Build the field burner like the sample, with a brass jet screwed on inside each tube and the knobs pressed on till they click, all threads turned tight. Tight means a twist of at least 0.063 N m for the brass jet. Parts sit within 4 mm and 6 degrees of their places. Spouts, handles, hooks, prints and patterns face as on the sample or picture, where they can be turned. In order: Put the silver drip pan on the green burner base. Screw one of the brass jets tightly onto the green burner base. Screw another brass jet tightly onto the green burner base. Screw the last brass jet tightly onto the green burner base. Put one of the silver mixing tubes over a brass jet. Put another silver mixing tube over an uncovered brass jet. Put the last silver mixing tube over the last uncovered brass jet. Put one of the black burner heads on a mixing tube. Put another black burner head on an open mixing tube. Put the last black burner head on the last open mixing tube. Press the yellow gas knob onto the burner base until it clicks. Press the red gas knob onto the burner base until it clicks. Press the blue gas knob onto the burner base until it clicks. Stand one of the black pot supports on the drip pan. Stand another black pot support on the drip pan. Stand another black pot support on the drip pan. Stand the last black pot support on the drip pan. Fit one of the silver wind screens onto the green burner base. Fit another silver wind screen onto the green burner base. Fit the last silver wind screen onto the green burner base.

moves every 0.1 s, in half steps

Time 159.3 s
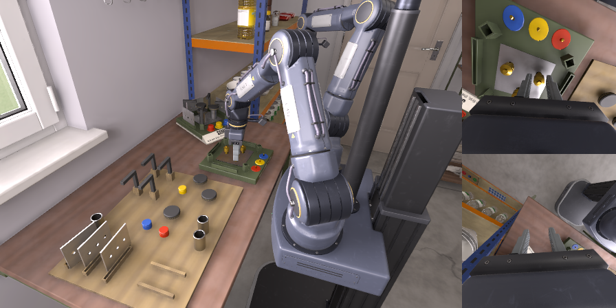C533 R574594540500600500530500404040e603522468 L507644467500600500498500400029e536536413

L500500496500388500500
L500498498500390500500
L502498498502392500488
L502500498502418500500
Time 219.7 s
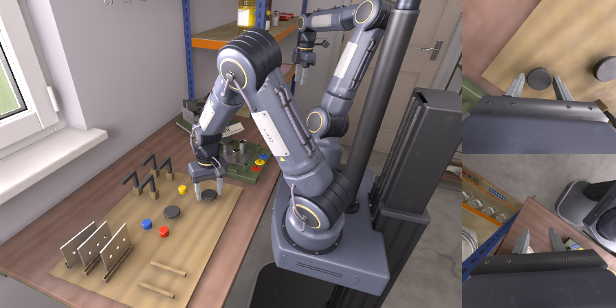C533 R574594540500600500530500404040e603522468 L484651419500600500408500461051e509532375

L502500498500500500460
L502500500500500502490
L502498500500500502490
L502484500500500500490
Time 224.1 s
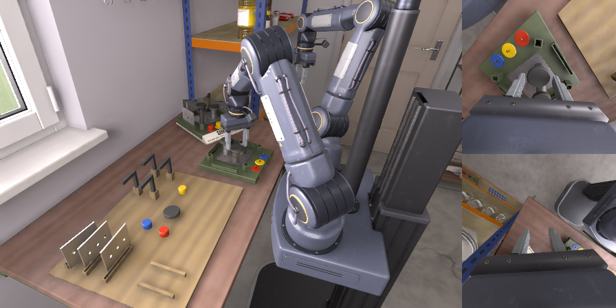C533 R574594540500600500530500404040e603522468 L506631467500600500409500458056e519534400

L481460469
L464478446
L451500426
L440512415498498500500
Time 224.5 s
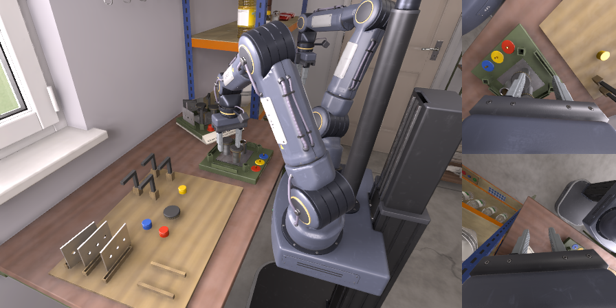C533 R574594540500600500530500404040e603522468 L498628454500600500409500458056e518530391

L436516409498498500508
L438516411
L438514411
L438514411
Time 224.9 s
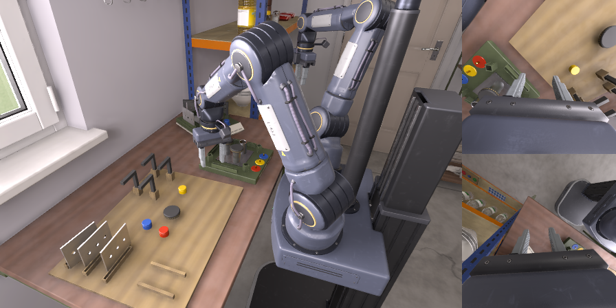C533 R574595540500600500530500404040e603522468 L484632435500600500410500457063e514529379

L436516409500498502500
L440516411
L438514411
L436514409
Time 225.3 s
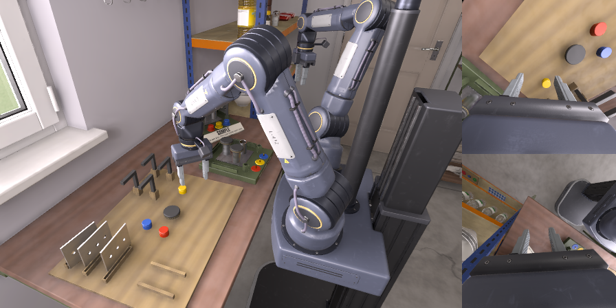C533 R574594540500600500530500404040e603522468 L471635416500600500410500456064e512530369

L438516413
L444516418500498500500
L453516432
L470522455
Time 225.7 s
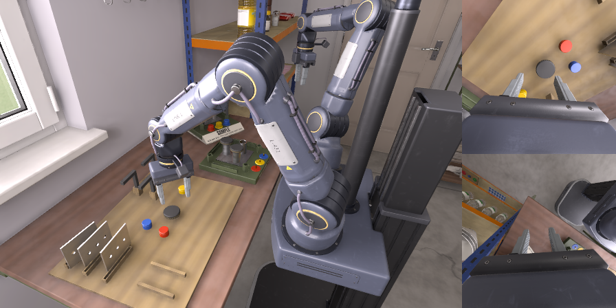C533 R574594540500600500530500404040e603522468 L460639401500600500410500455064e508532362

L485528477
L496526492
L500516496
L502506498
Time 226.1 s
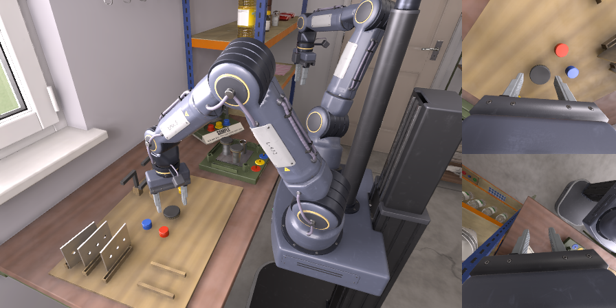C533 R574594540500600500530500404040e603522468 L459644399500600500410500456064e505534362

L502502500
L502500500
hold
hold
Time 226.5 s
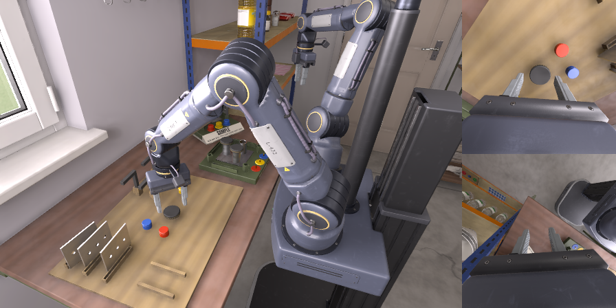C533 R574594540500600500530500404040e603522468 L459644399500600500410500455064e505534362

L500510500
L498520500
L496526498
L498524498
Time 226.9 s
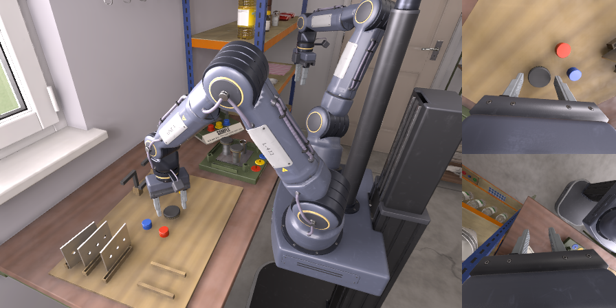C533 R574594540500600500530500404040e603522468 L458648399500600500410500455064e503535364

L500518498
L502510500
L502504500
L502502498
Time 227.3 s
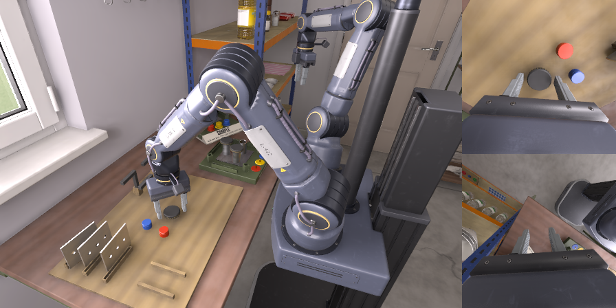C533 R574594540500600500530500404040e603522468 L458651399500600500410500455064e501536365

hold
L502500498500500500460
L502498500500500500460
L502498500500500500460
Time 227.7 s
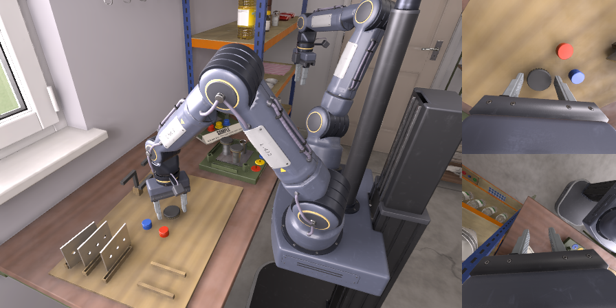C533 R574594540500600500530500404040e603522468 L458651399500600500410500455062e501536365

hold
L502498498500500500460
L502498498500500500490
L502496498500500500490
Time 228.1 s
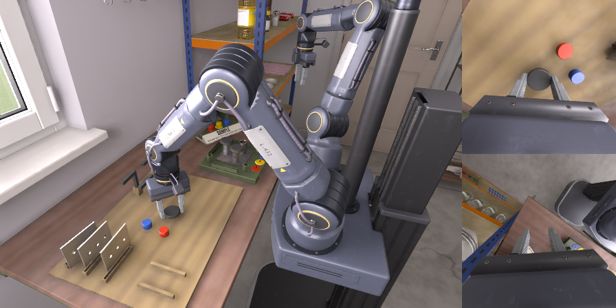C533 R574594540500600500530500404040e603522468 L458651399500600500410500455048e501536365

L502482500500502500490
L506468506500506502500
L519464525500512502500
L534466545500516500500
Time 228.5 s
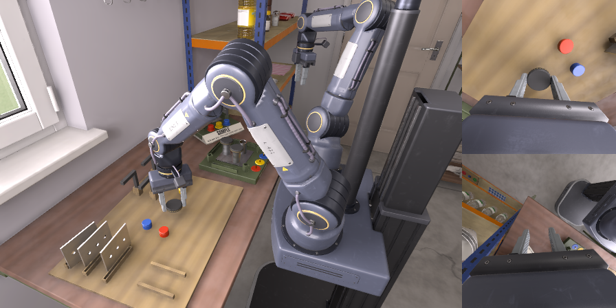C533 R574594539500600500530500404040e603522468 L461645402500600499408499461048e504534364

L547468568500520500500
L558470582500524500500
L562474585500526500500
L562474585500526498500
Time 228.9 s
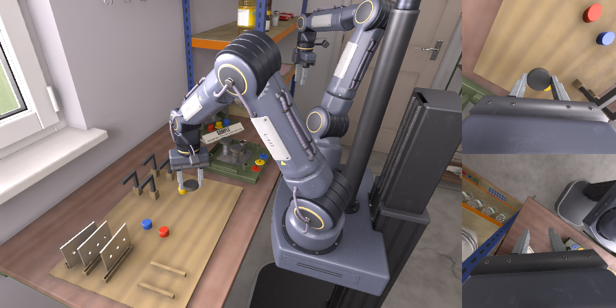C533 R574594540500600500530500404040e603522468 L472639420499600499403499478048e508532370

L562472585502526498500
L564472589502526500500
L564472589502524500500
L560472585500524500500
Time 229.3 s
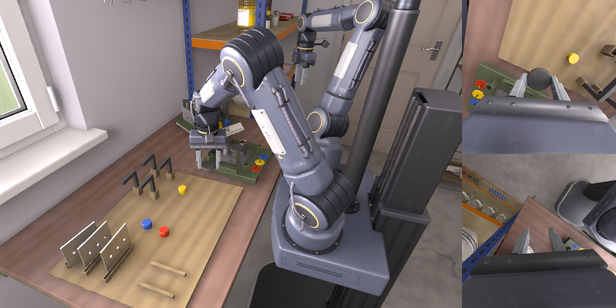C533 R574594540500600500530500404040e603522468 L485634439500600500400500496048e510531378

L560472585500526500500
L562472587500526500500
L562474585502524500500
L562474583502524500500
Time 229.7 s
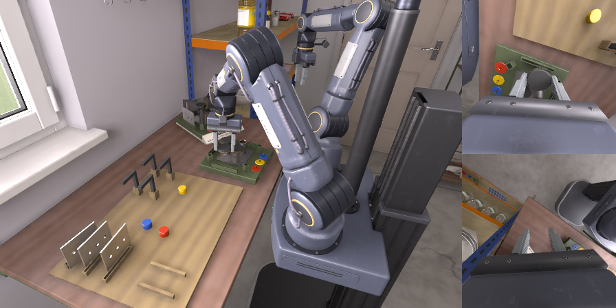C533 R574595540500600500530500404040e603522468 L497628458500600500401500515048e512533389

L562472583500526500500
L562472585500526500500
L558478580502524500500
L551486570502522500500
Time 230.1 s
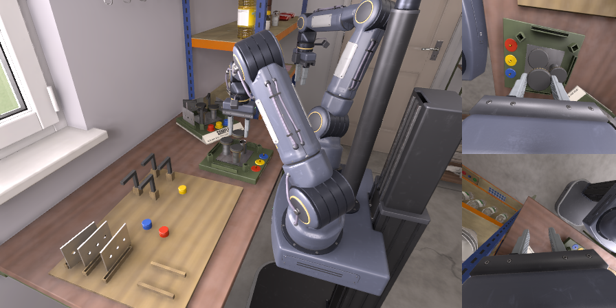C533 R574595540500600500530500404040e603522468 L509624476500600500405500533048e515536402

L536510548500522500500
L523532531500520500500
L511536512502512500500
L504526502
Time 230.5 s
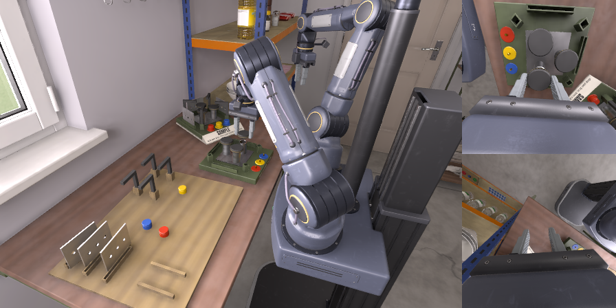C533 R574595540500600500530500404040e603522468 L514630482500600500410500544048e516541409

L500514496
L500506496500500500500
hold
L500500498
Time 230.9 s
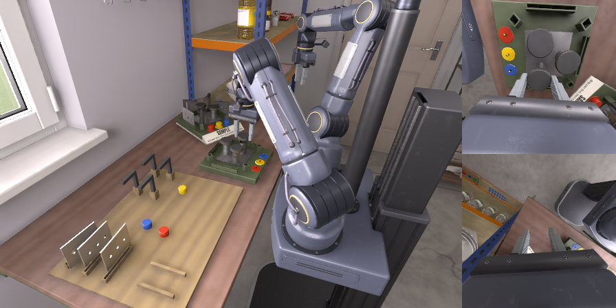C533 R574595540500600500530500404040e603522468 L514631482500600500410500544048e515541410

L500498498
hold
hold
hold
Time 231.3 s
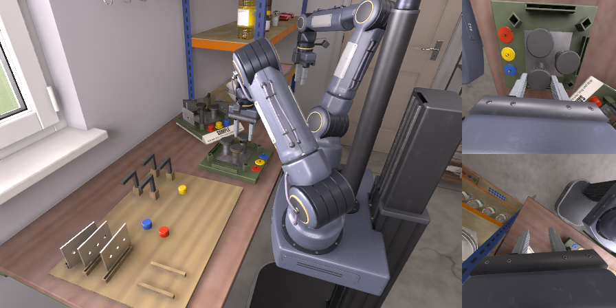C533 R574595540500600500530500404040e603522468 L513631482500600500410500544048e515542410

L502500496
L502504496
L500508496
L500508496
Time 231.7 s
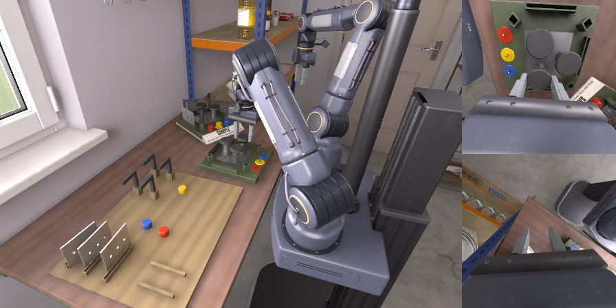C533 R574595540500600500530500404040e603522468 L513633482500600500410500544048e515542410

L502510498
L502512498
L502512498
L500506498
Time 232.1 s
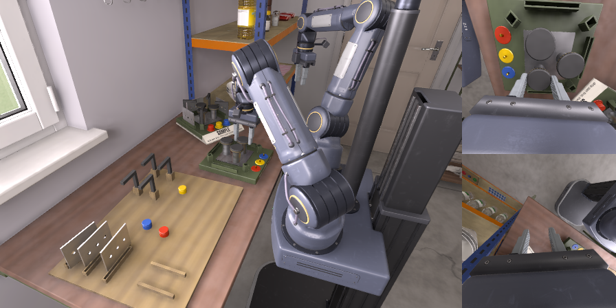C533 R574595540500600500530500404040e603522468 L513636482500600500410500544048e515543411

L502502498
hold
hold
L502498498
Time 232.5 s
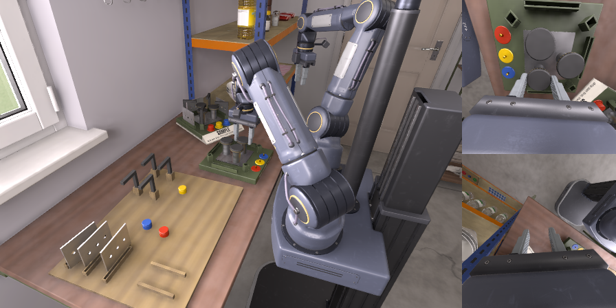C533 R574595540500600500530500404040e603522468 L513636482500600500410500544048e515543411

hold
hold
hold
L500498498500500500510
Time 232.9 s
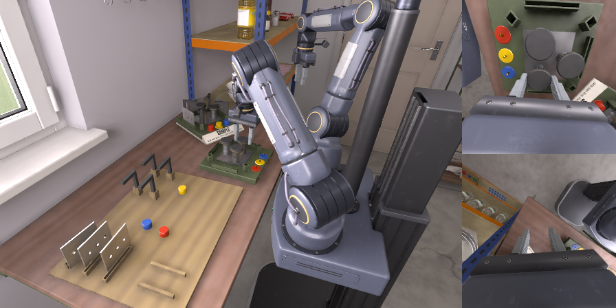C533 R574595540500600500530500404040e603522468 L513636482500600500410500544048e515543411

L500498498500500500508
hold
hold
L502494496
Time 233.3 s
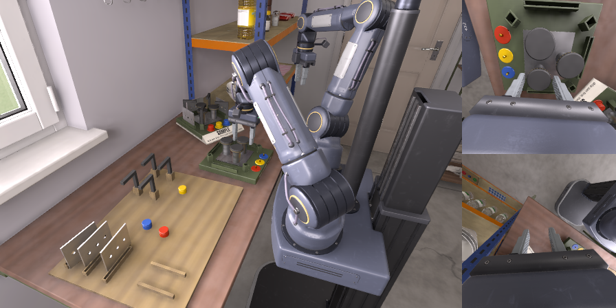C533 R574595540500600500530500404040e603522468 L513635482500600500410500544056e514543411

L502480496
L498466492
L487456485500498500500
L473462469500496500500
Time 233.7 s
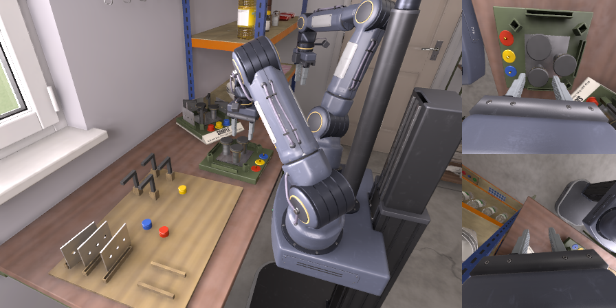C533 R574595540500600500530500404040e603522468 L511628480500600500410500543056e515541408

L454480450500496500500
L439500433500496500500
L431510427500496500500
L429512423500494500486
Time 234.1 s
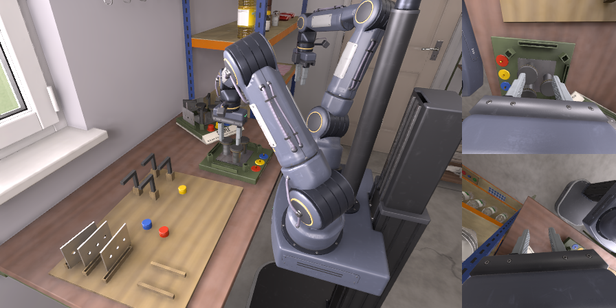C533 R574594540500600500530500404040e603522468 L498629466500600500408500540056e510537397

L428512421
L426510421500496502500
L429510425500496502500
L428510421500494500500
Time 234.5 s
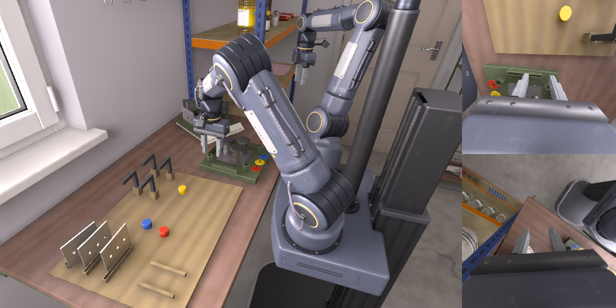C533 R574595540500600500530500404040e603522468 L483631450500600500407500537042e506536386

L426510421500494500500
L429510423500496500500
L429512423500496500500
L437516431500496502500
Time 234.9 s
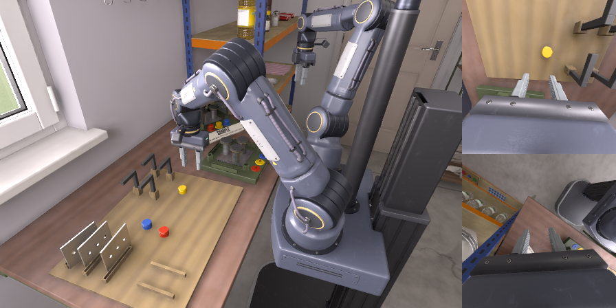C533 R574594540500600500530500404040e603522468 L468634434500600500406500533042e502536375

L449528444500496502500
L466540463498496500500
L485542481
L496534492500498500500
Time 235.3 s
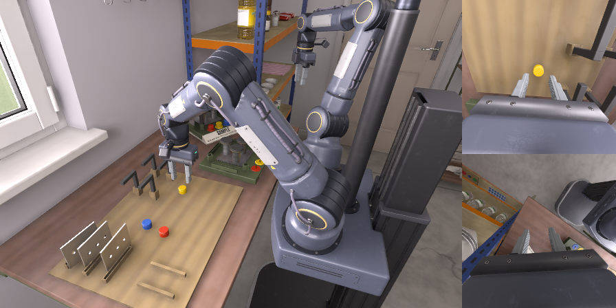C533 R574594540500600500530500404040e603522468 L461642427500600500405500531042e498539373

L502524496
L502512498
L502504500
hold
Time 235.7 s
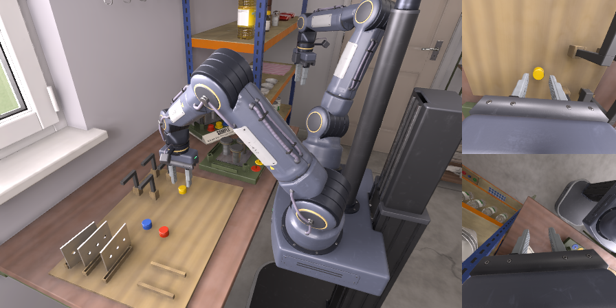C533 R574594540500600500530500404040e603522468 L461645427500600500405500531042e497540374

hold
hold
L502510498
L502522498
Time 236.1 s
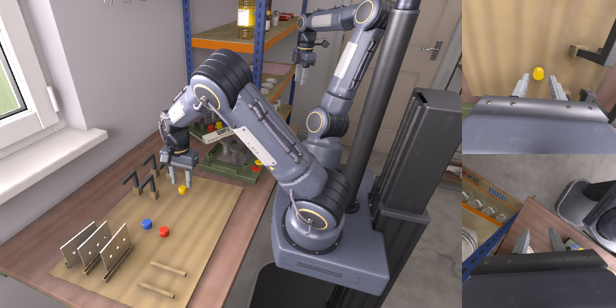C533 R574594540500600500530500404040e603522468 L462646427500600500405500531042e496541374

L502528496500500502500
L502528498
L502520498
L502510498
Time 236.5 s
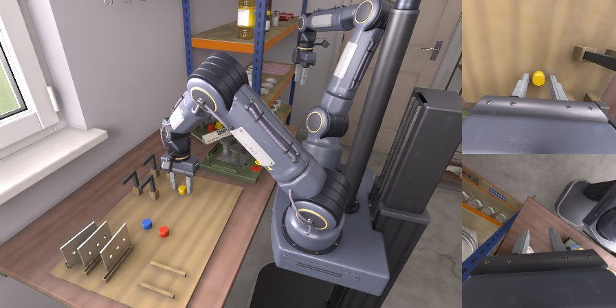C533 R574594540500600500530500404040e603522468 L462651427499600500405499531042e495543376

L502504498
L502502498
hold
L502498498500500500460
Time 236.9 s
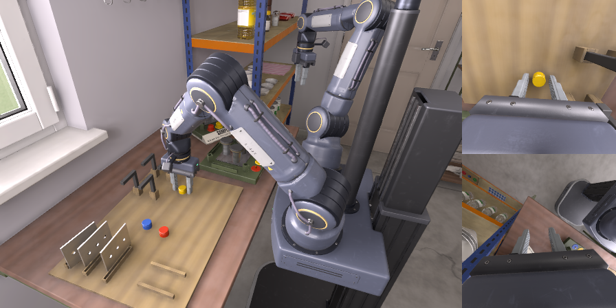C533 R574594540500600500530500404040e603522468 L462652427499600500405499531042e494543376

L502498498500500500460
L502498500500500500460
L500498500500500500465
hold
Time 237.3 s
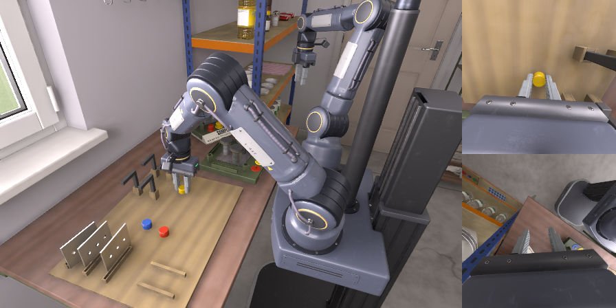C533 R574594540500600500530500404040e603522468 L462652427499600500405500531025e494543376

L502500498
L502496498
L504484498
L508470502
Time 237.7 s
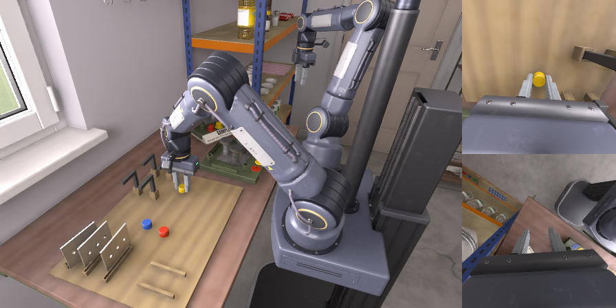C533 R574594540500600500530500404040e603522468 L462650427499600500405500531025e495542376

L527464511
L545462524
L568464537
L582466544
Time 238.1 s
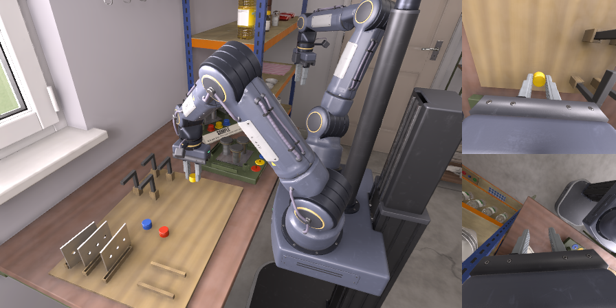C533 R574594540500600500530500404040e603522468 L473642433499600500405499531025e500538376

L590468548
L590468548502498498500
L590468548
L590468548
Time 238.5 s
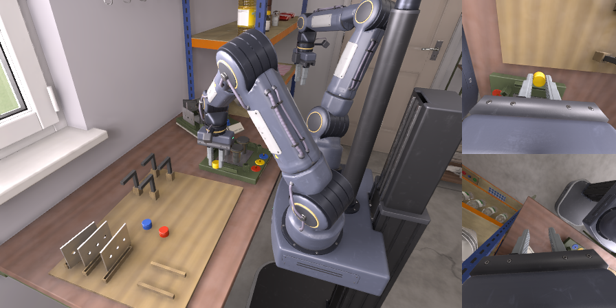C533 R574594540500600500530500404040e603522468 L491636444500600500405500530025e508533381

L590468548500500500500
L590468548
L590468548500498500500
L588468546
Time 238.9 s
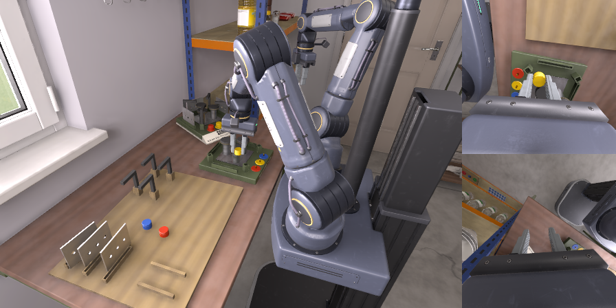C533 R574595540500600500530500404040e603522468 L510629455499600500404499529025e515531387

L588472546
L586484544
L570510537
L555536530
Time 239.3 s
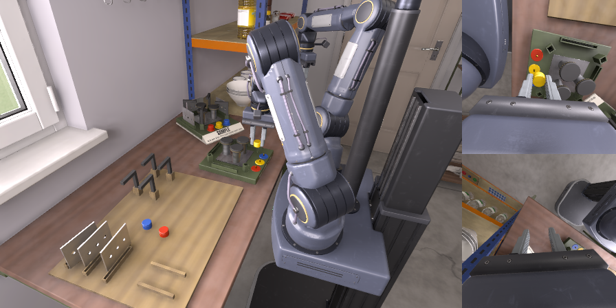C533 R574595540500600500530500404040e603522468 L526628464499600500404499529025e521531395

L531556517
L516566505
L504550500502498500500
L502528498
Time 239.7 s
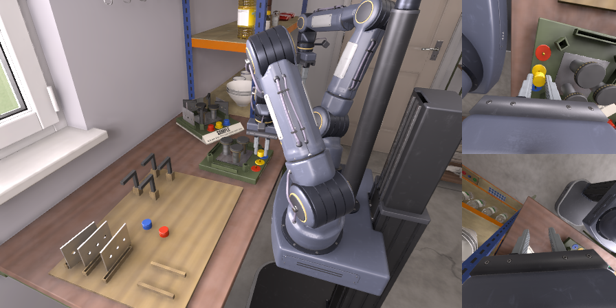C533 R574594540500600500530500404040e603522468 L529640466499600500404500528025e522534404

L500512498
L500506498
L500504498
hold
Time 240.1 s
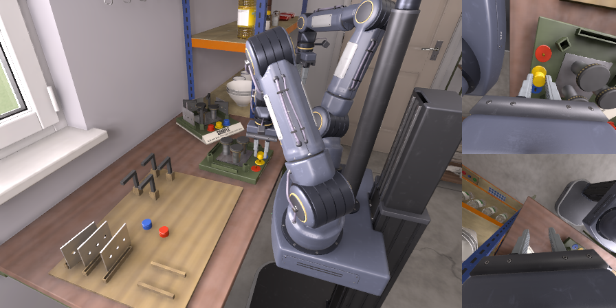C533 R574594540500600500530500404040e603522468 L529642466499600500404499528025e522535405

L502502498
hold
hold
hold
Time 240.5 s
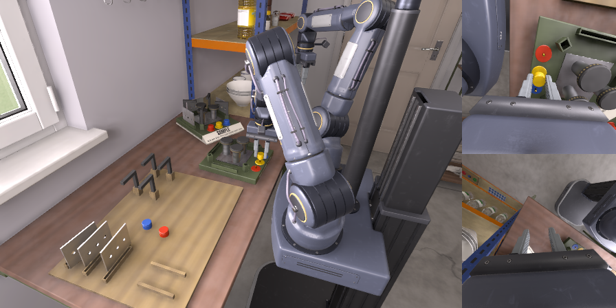C533 R574595540500600500530500404040e603522468 L530642466499600500404499528025e522535405

L500502496
L500506496
L500510496
L500510498
